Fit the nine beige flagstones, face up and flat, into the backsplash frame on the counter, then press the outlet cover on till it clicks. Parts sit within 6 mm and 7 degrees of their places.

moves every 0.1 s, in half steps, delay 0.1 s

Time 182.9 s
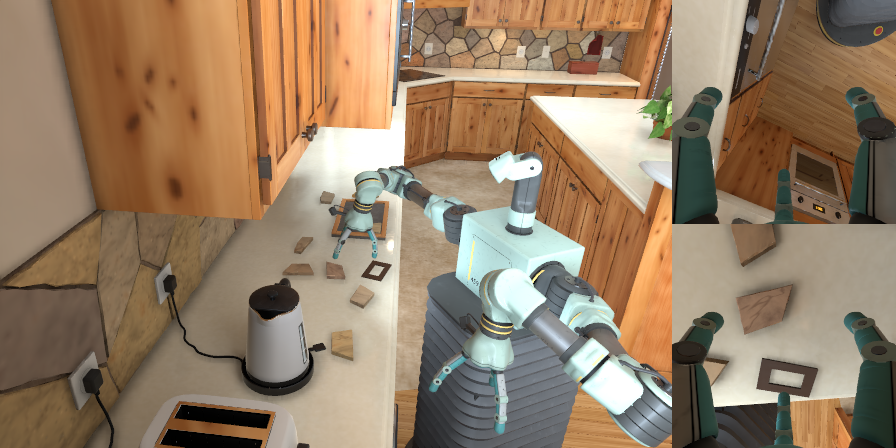C525 R510699612480598504563509577142t500420646i570540646m431540646e545663672 L565683441486598489568518571142t500582647i571459647m429459647e621652403

R476498324490480505500
R482500325490480507500e369508370
R486500327487478509500
R490502327488478507500e404498362
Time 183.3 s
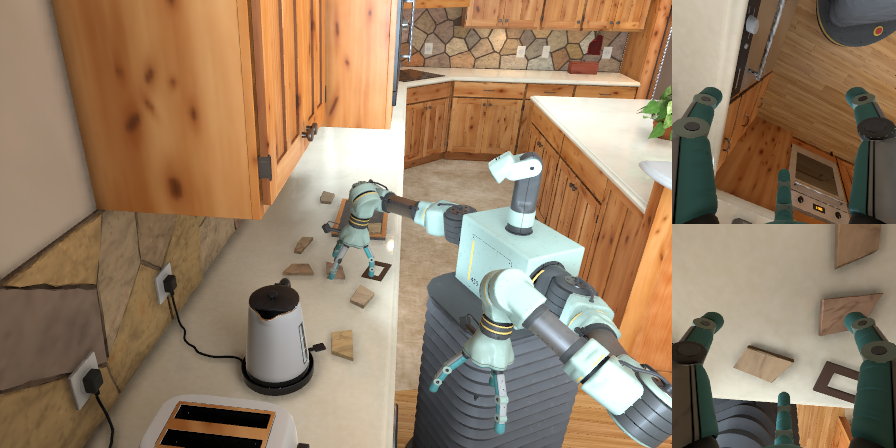C525 R506699580477597496552516584142t500420646i570540646m431540646e521665649 L565683441486598489568518571142t500582647i571459647m429459647e621652402

R494504329486478505500e420502361
R498506334488480501500e432504360
R499506342490482497500e446510359
R504510360494484498500e458516369
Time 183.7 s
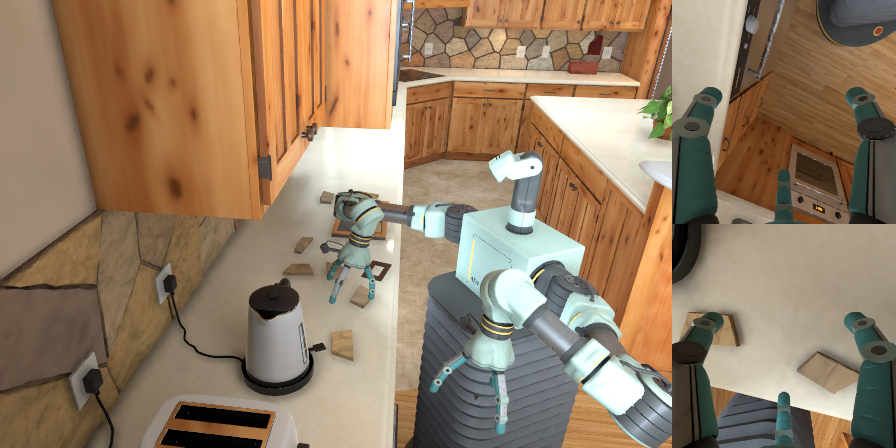C525 R505700550477596487542522588142t500420646i570540646m431540646e507666624 L566683440486598489568518571142t500582647i571459647m429459647e621652402

R505510378496486498500
R508512404498488500500
R506510424500490502500
R505512450e495498452
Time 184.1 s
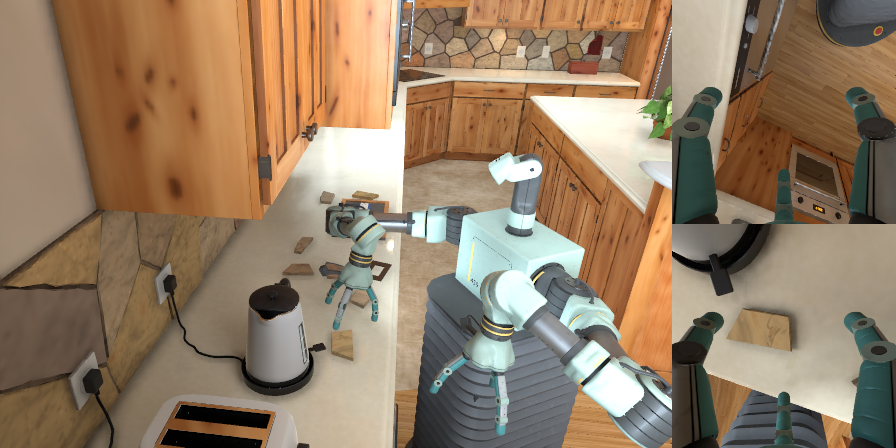C525 R506702532479596484536523591142t500420646i570540646m431540646e503667605 L566683440486598489568518571142t500582647i571459647m429459647e621652403

R504514468500496502500e496496474
hold
hold
R500496502
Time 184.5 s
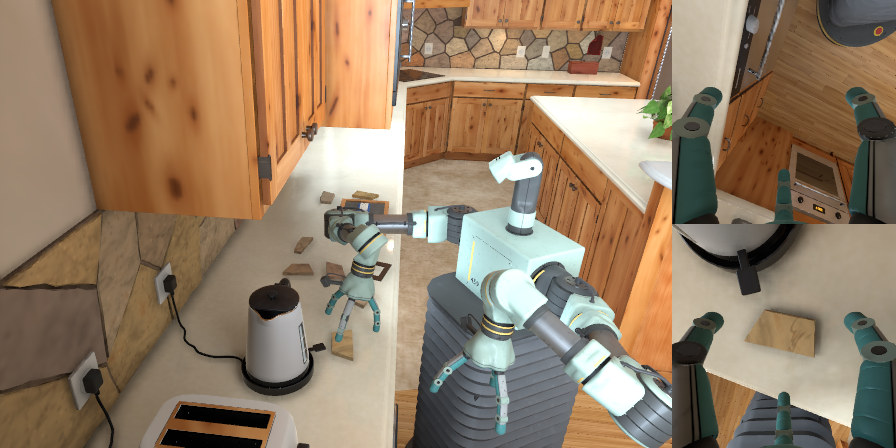C525 R506705527478596484533523592142t500420646i570540646m431540646e503666602 L566684440486598489568518571142t500582647i571459647m429459647e621653403

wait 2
R502498502
hold
R502498504
R502498506
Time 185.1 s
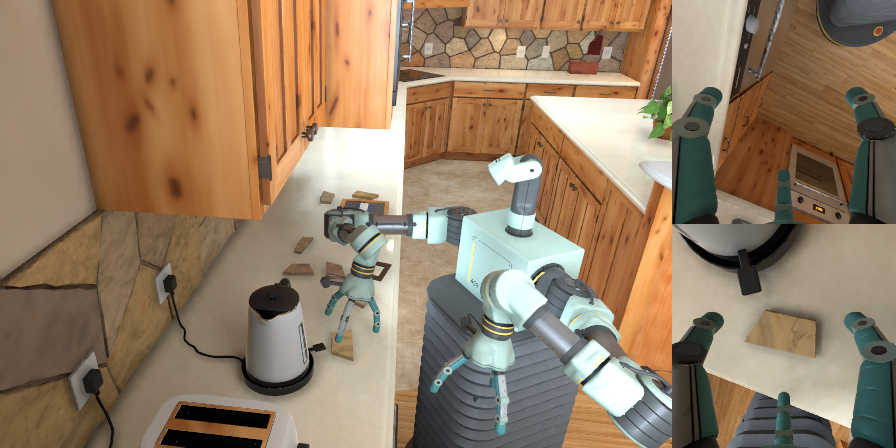C525 R506705527478596484533523592142t500420646i570540646m431540646e503666602 L566683440486598489568518571142t500582647i571459647m429459647e621653403

hold
hold
hold
R500516500513500481500t500505500i496498500m504498500
R500536496524500465500t500506500i495497500m505497500
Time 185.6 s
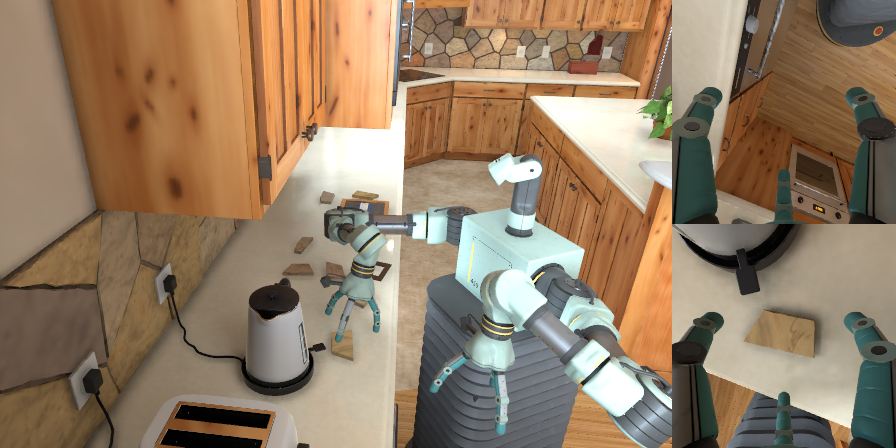C525 R506705527481597485534520592142t500421646i569539646m432539646e503666602 L566683440486598489568518571142t500582647i571459647m429459647e621653403

R500552496528500462500
R502552496522500471500t500504500i496498500m504497500
R502540500i495498500m504497500
R504524502t500503500i495498500m505497500
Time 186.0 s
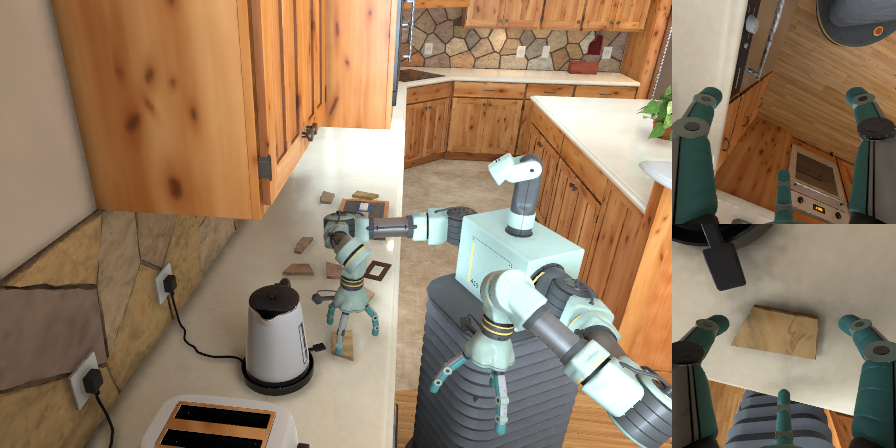C525 R506715526500600500536500593128t500427646i562536647m438535647e503669596 L565684440486598489568518571142t500582647i571459647m429459647e621653403

R502510504t500503500i496497500m505498500
Rt500503500i496497500m505498500
Rt500503500i496497500m505498500
Rt500503500i495497500m505497500
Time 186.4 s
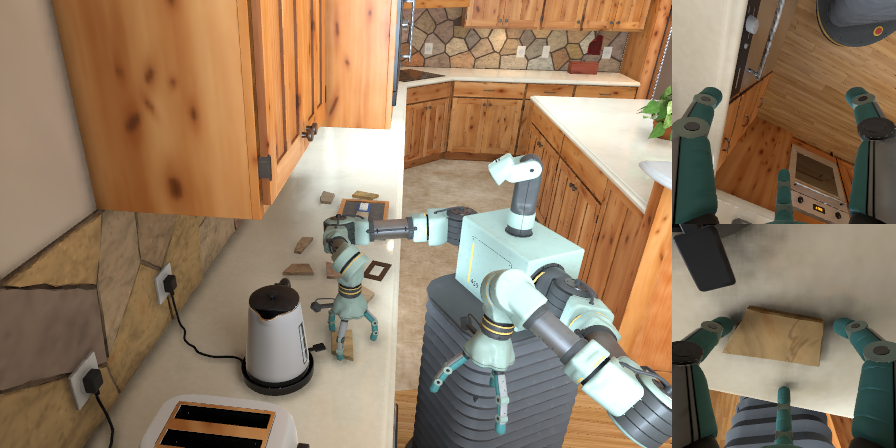C525 R507716527500600500536500593117t500431647i557533647m444533646e503670596 L566683440486598489568518571142t500582647i571459647m429459647e621653403

Rt500504500i495498500m504497500
Rt500504500i495497500m505497500
Rt500504500i495497500m505497500
Rt500498500i495497500m505497500
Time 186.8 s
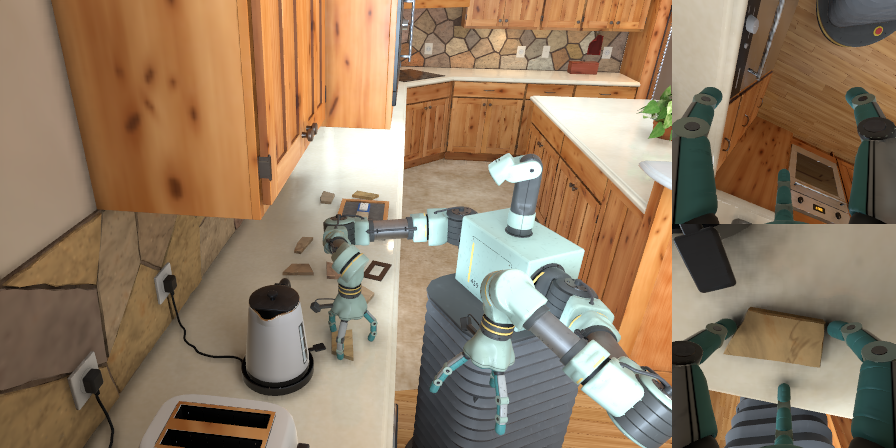C525 R506716526500600500536500593107t500435646i552530646m449530646e503670596 L566683440486598489568518571142t500582647i571459647m429459647e621653403

Ri495497500m505497500
Ri500500501m505497500
Ri501501500m505497500
Rm505497500
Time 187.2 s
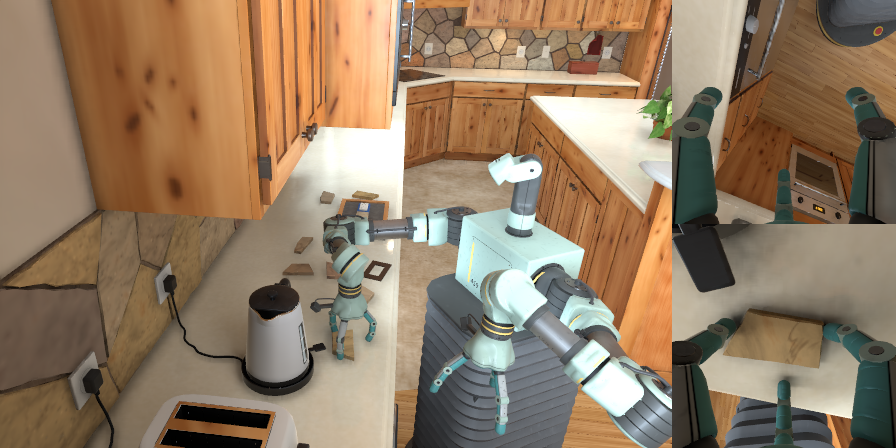C525 R506716527500600500536500593102t500432647i550529647m454526646e503670596 L566683440486598489568518571142t500582647i571459647m429459647e621653403

Rm504497500
Rm504497500
Rm504498500
Rm504498500
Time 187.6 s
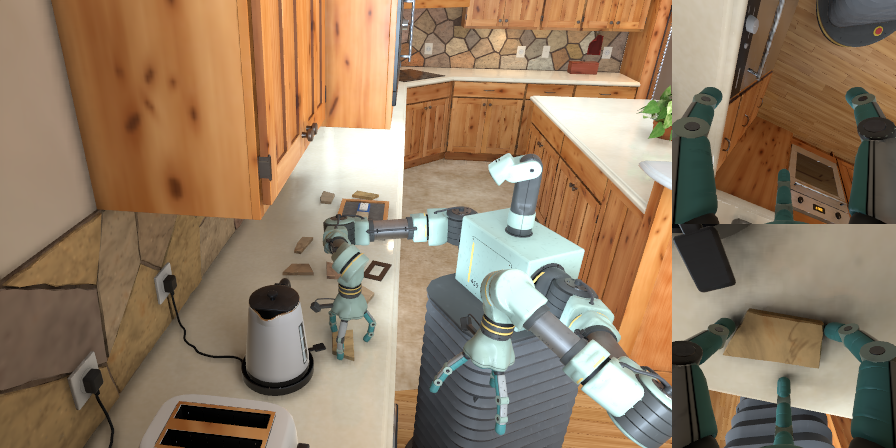C525 R506716526500600500536500593099t500432646i551530646m459523646e503670596 L566683440486598489568518571142t500582647i571459647m429459647e621653403

Rm504498500
Rm504498500
Rm504498500
Rm504498500
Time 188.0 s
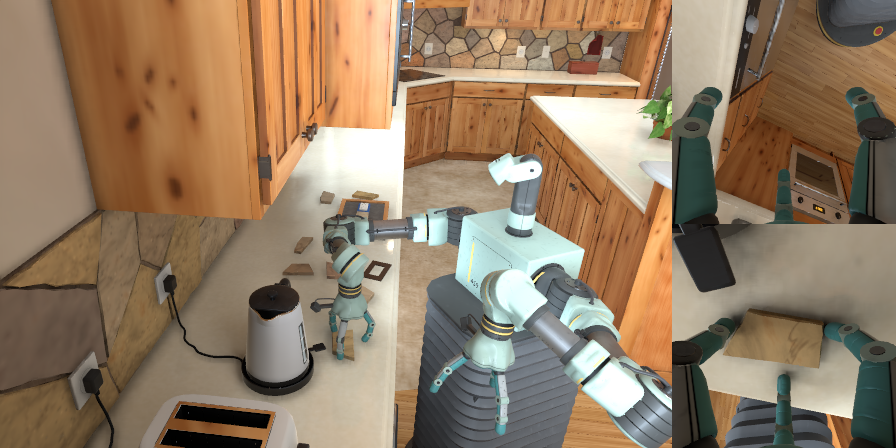C525 R506716526500600500536500593096t500432646i551530646m464521646e503670596 L566683440486598489568518571142t500582647i571459647m429459647e621653403

Rm504498500
Rm504498500
Rm504498500
Rm504497500
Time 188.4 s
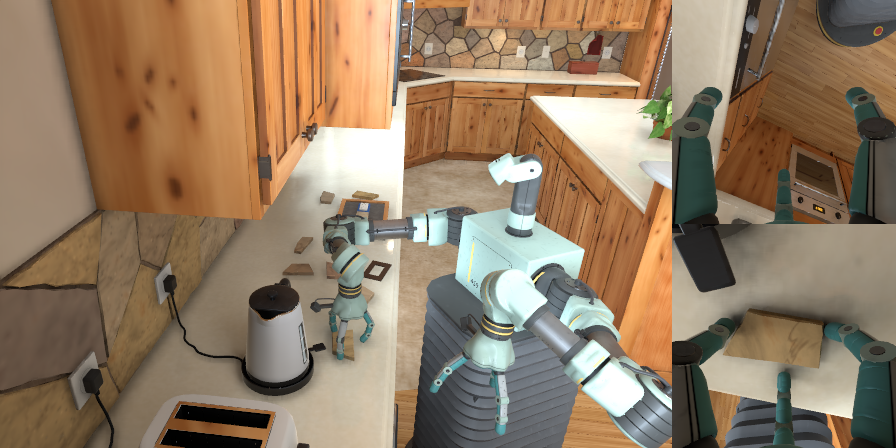C525 R506716526500600500536500593093t500432646i551530646m468519647e503670596 L566683440486598489568518571142t500582647i571459647m429459647e621653403

Rm504497500
Rm504498500
Rm504498500
Rm504498500
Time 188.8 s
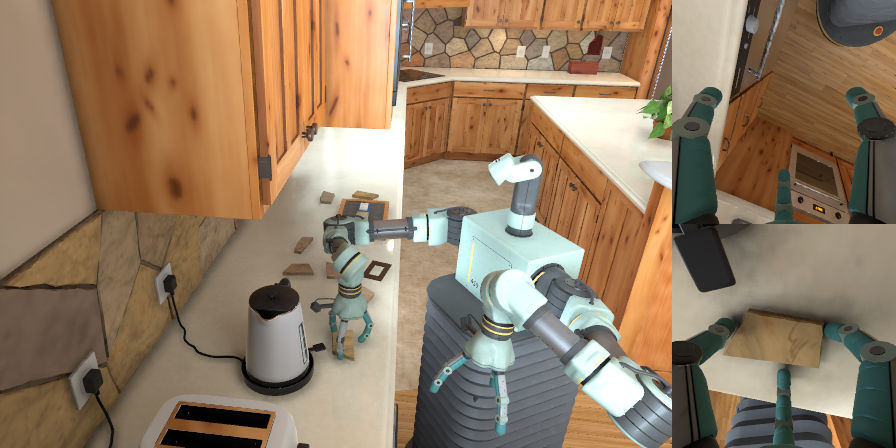C525 R506716526500600500536500593090t500432646i551530646m472516646e503670596 L566683440486598489568518571142t500582647i571459647m429459647e621653403

Rm504498500
Rm504498500
Rm504498500
Rm504498500
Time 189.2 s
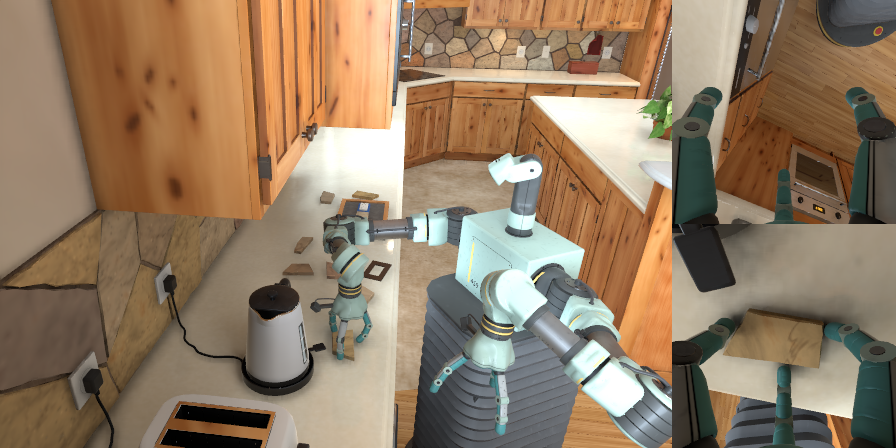C525 R506716526500600500536500593086t500432646i551530646m477514646e503670596 L566683440486598489568518571142t500582647i571459647m429459647e621653403

Rm504497500
Rm504497500
Rm504497500
Rm504498500
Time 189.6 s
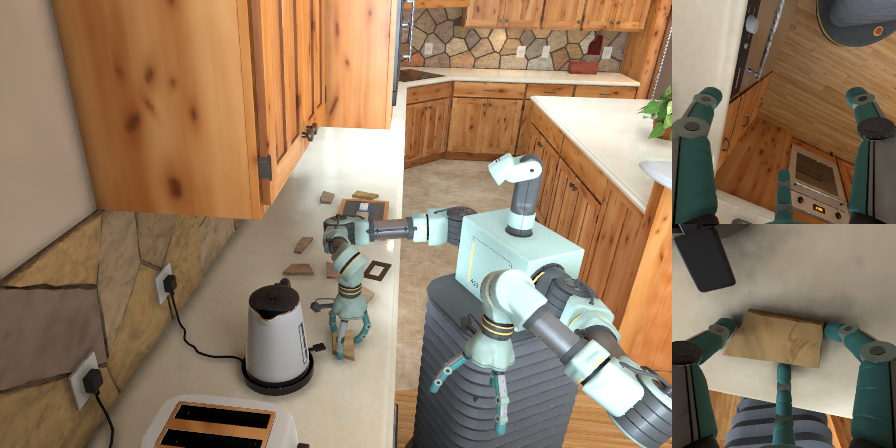C525 R506716526500600500536500593083t500432646i551530646m481511647e503670596 L566683440486598489568518571142t500582647i571459647m429459647e621653403

Rm504498500
Rt500512500i496497500m504498498
Rt500516500i491494500m507496496
Rt500517500i487492500m510494494
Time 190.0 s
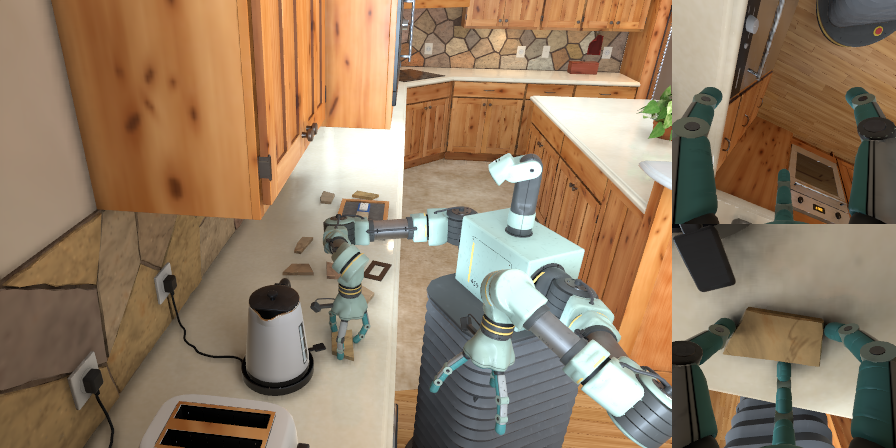C525 R506716526500600500536500593077t500436646i550529646m485509646e503670596 L566683440486598489568518571142t500582647i571459647m429459647e621653403

Ri486491500
Rt500511501
Ri487491500
Ri488492500
hold
R502494502t500511500i487491500
R502474502
R502454504
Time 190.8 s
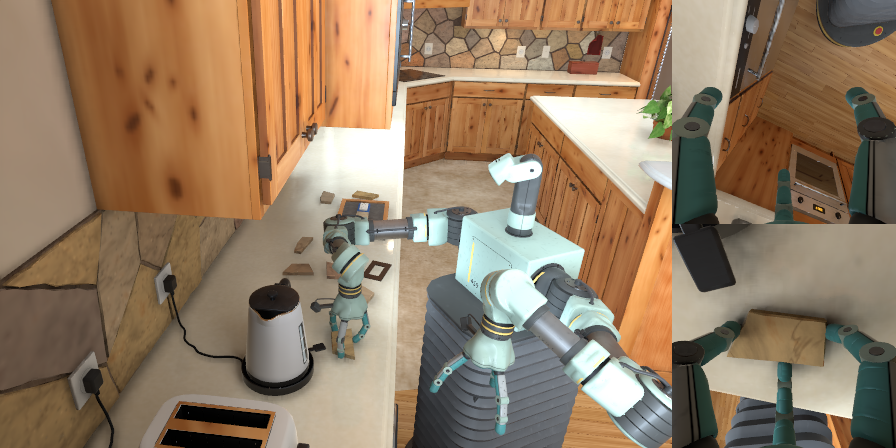C525 R507715527500600500536500593075t500439646i549530647m485510646e503669596 L566683440486598489568518571142t500582647i571459647m429459647e621653403

R502448508i487492499m510495495
R501458516
R500468528498502504500
R498472542496502506500
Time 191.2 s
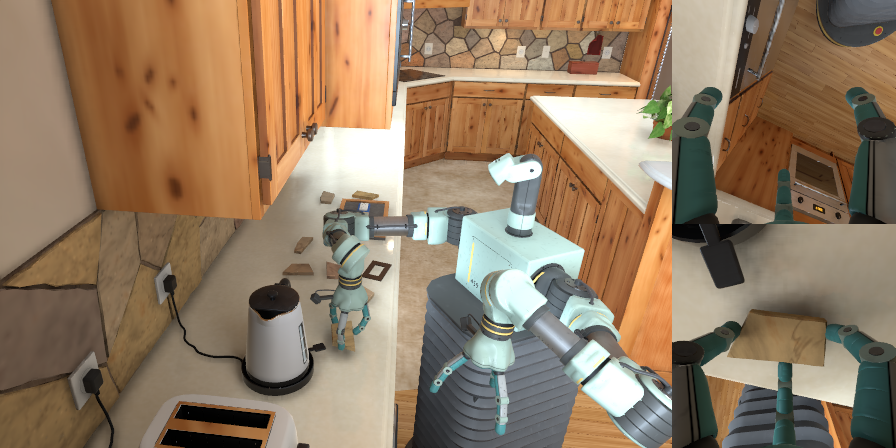C525 R507709528500600500536500593075t500439646i549531646m486510646e503664597 L566683440486598489568518571142t500582647i571459647m429459647e621653403

R496474560493502510500
R498476576493502512500e507502579
R498476594493502514500e514504597
R498478610493504516500i487493500m509495496e523502612
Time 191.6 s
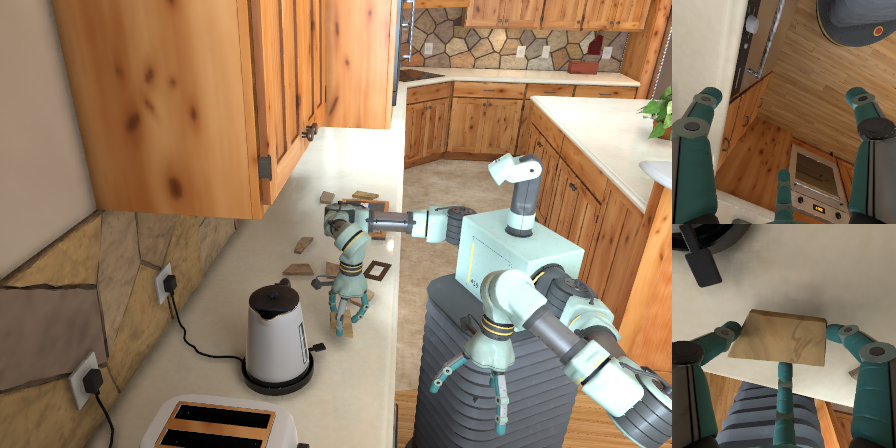C525 R506704540493600495537507593075t500439646i549531646m486510646e504664611 L566683440486598489568518571142t500582647i571459647m429459647e621652403

R498480630495504518500e538490632
R500482644499504518500e551488647
R503482656503504516500i486492499m510495495e567486652
R504482663505504510500e581490649
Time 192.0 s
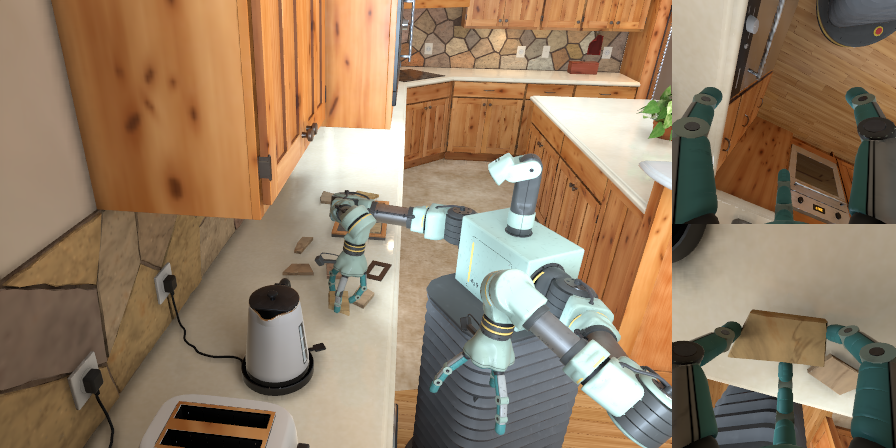C525 R505702561483598494538513592075t500440646i549531646m485511646e512662636 L566684440486598489568518571142t500582647i571459647m429459647e621653403

R506486667510506507500e594492644
R508488669510506503500e608490635
R514490669512506503500
R518492671512506501500i487492500m510496496
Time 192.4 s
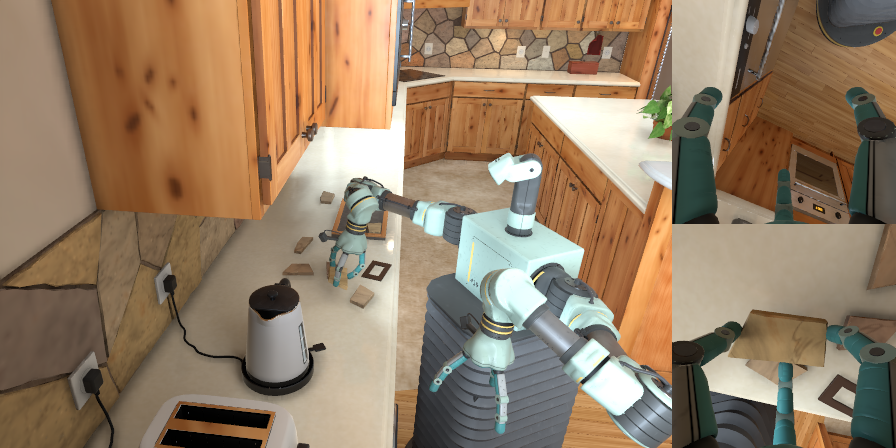C525 R506699594479598499541509591075t500440646i548532646m485511646e531660661 L565683441486598489568518571142t500582647i571459647m429459647e621652403

R524494672514506503500
R526494672516506505500
R530496672518506507500m511495495
R534496672519506509500
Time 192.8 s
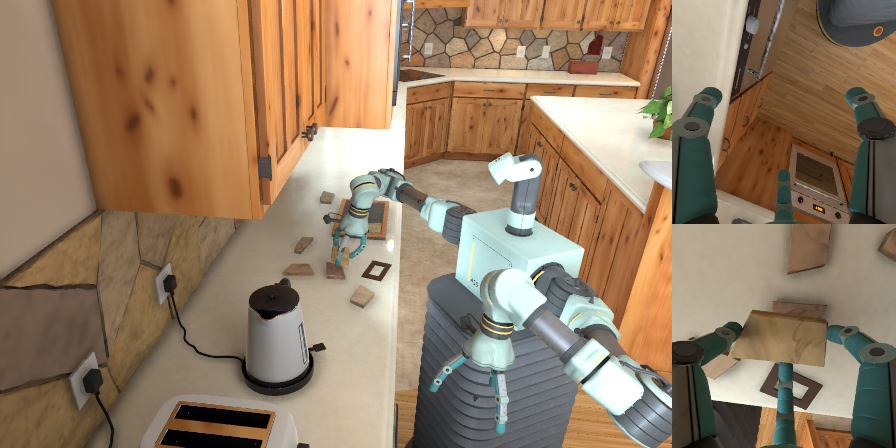C525 R509699621477597507543504590075t500440646i548532646m485512646e557661678 L566683441486598489568518571142t500582647i571459647m429459647e621653403

R538496673520506505500e649514549
R542496673518506499500e642510534
R546498671514506495500
R548498671511506491500
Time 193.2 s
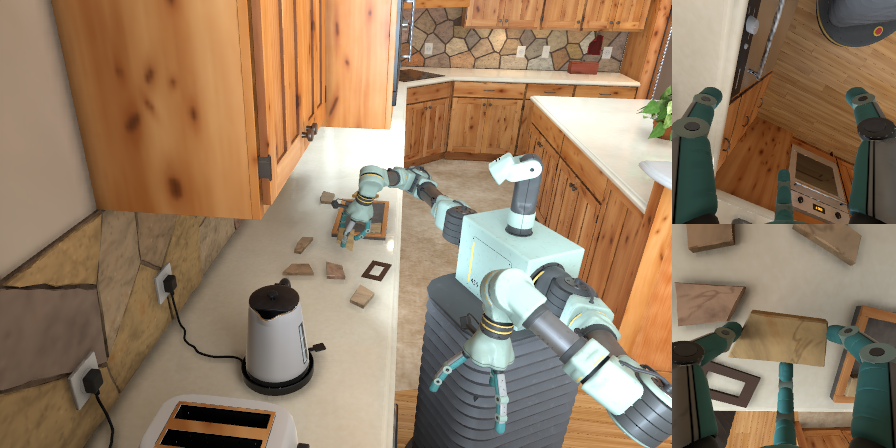C525 R516699656476595519547494588075t500440646i548532646m485512646e584663685 L566683441486598489568518571142t500582647i571459647m429459647e621653403

R554500669507506488500e610490504
R558500670503506486500e594490500
R562502668499506486500i486493499m511496494e576486494
R564504666495506486500e560478494
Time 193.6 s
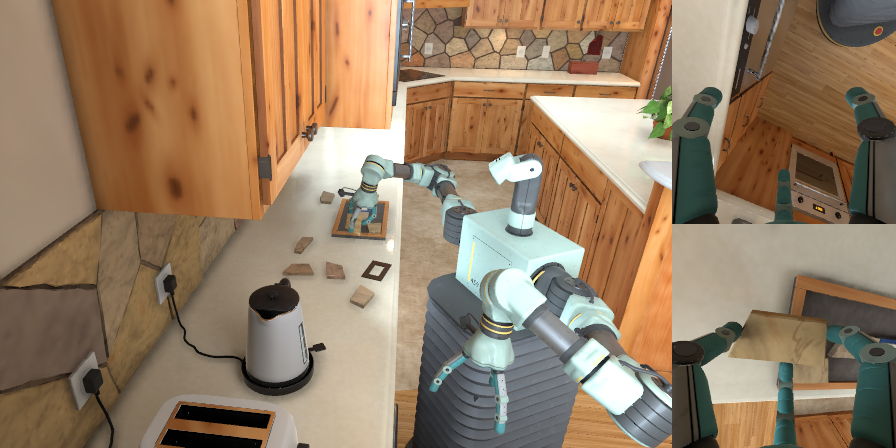C525 R525700682483596521549489586075t500440646i548532646m485512646e602661686 L565683441486598489568518571142t500582647i571459647m429459647e621652403

R567504660491506485500e540480494
R567502652487506485500m510496496e516478497
R566506638485504487500
R563510624483504489500
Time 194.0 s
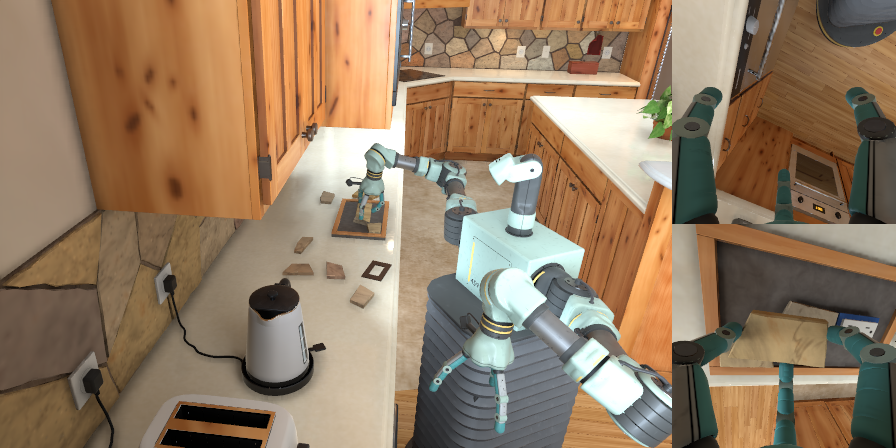C525 R536701711493599515551491585075t500441646i548533646m485512646e607657685 L565683441486598489568518571142t500582647i571459647m429459647e621653403

R554508605483502491500m512495495
R547508589484502491500
R540510568488502493500
R535510554490502495500
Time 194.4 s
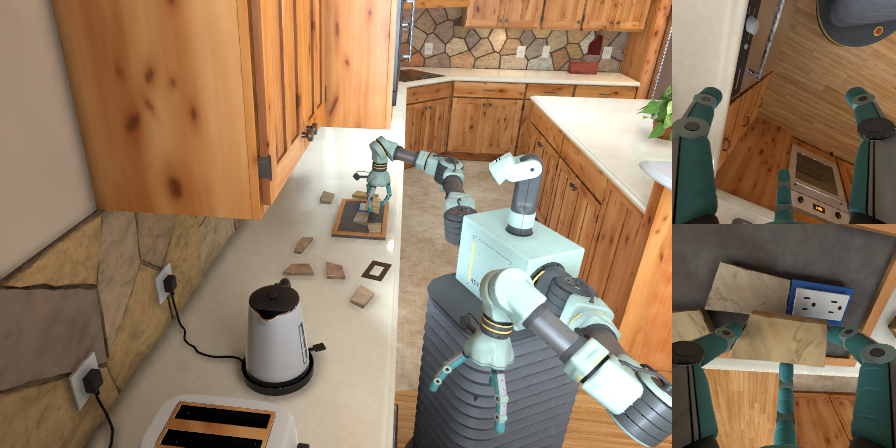C525 R546704730500600503552497585075t500441646i548533646m485512646e601653685 L565683441486598489568518571142t500582647i571459647m429459647e621653403

R524510537492502498500
R517510525
R509506511
hold
